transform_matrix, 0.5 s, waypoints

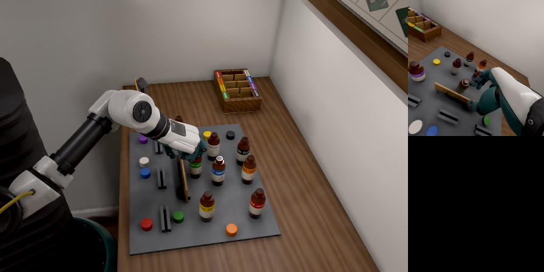R 430 -370 130, 8 16 -98, 90 -43 0, 36, tips 15 21 124, 24 72 125, 6 72 125, -10 40 66, -21 39 60. Base. Camera 123 -887 735, 43 60 -67, 83 -56 3
matrix: 0.421 0.904 0.076 0.430 0.890 -0.428 0.158 -0.370 0.175 0.001 -0.985 0.130; gripper: 0.036; thumb: 0.015 0.021 0.124; index: 0.024 0.072 0.125; middle: 0.006 0.072 0.125; ring: -0.010 0.040 0.066; little: -0.021 0.039 0.060
base: 0.000 0.000 0.000

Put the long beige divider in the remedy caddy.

matrix: 0.414 0.907 0.074 0.429 0.893 -0.420 0.160 -0.371 0.177 0.000 -0.984 0.099; gripper: 0.024; thumb: 0.015 0.028 0.124; index: 0.024 0.066 0.125; middle: 0.006 0.066 0.125; little: -0.022 0.039 0.059
